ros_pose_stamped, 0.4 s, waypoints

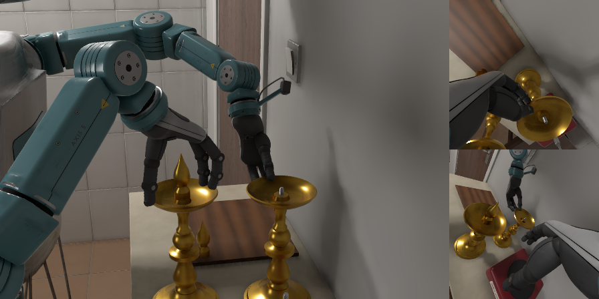R 421 -262 313, 0 0 -100, 82 57 0, 86, tips 15 -5 124, 24 94 126, 6 98 125. L 581 -55 235, 21 -92 -33, 6 -33 94, 2, tips 16 -40 124, 22 -57 124, 4 -57 125. Base. Camera 452 -990 648, 4 93 -35, 100 -5 0
right_pose: {position: {x: 0.4207, y: -0.2620, z: 0.3134}, orientation: {x: 0.463, y: 0.886, z: 0.000, w: 0.001}}
right_gripper: {position: 0.0861}
right_thumb: {thumb_x: 0.0153, thumb_y: -0.0048, thumb_z: 0.1243}
right_index: {index_x: 0.0239, index_y: 0.0942, index_z: 0.1256}
right_middle: {middle_x: 0.0061, middle_y: 0.0984, middle_z: 0.1253}
left_pose: {position: {x: 0.5808, y: -0.0546, z: 0.2348}, orientation: {x: 0.812, y: 0.085, z: 0.070, w: 0.573}}
left_gripper: {position: 0.0020}
left_thumb: {thumb_x: 0.0161, thumb_y: -0.0402, thumb_z: 0.1242}
left_index: {index_x: 0.0215, index_y: -0.0570, index_z: 0.1239}
left_middle: {middle_x: 0.0043, middle_y: -0.0573, middle_z: 0.1247}
base: {forward: 0.0000, left: 0.0000, turn_left: 0.000}

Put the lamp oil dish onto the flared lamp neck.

right_pose: {position: {x: 0.4204, y: -0.2620, z: 0.3132}, orientation: {x: 0.463, y: 0.886, z: 0.000, w: 0.001}}
right_gripper: {position: 0.0511}
right_thumb: {thumb_x: 0.0153, thumb_y: 0.0145, thumb_z: 0.1244}
right_index: {index_x: 0.0239, index_y: 0.0781, index_z: 0.1253}
right_middle: {middle_x: 0.0061, middle_y: 0.0792, middle_z: 0.1253}
left_pose: {position: {x: 0.5806, y: -0.0543, z: 0.2349}, orientation: {x: 0.811, y: 0.085, z: 0.070, w: 0.574}}
left_gripper: {position: 0.0117}
left_thumb: {thumb_x: 0.0161, thumb_y: -0.0328, thumb_z: 0.1234}
left_index: {index_x: 0.0216, index_y: -0.0650, index_z: 0.1244}
left_middle: {middle_x: 0.0043, middle_y: -0.0656, middle_z: 0.1246}
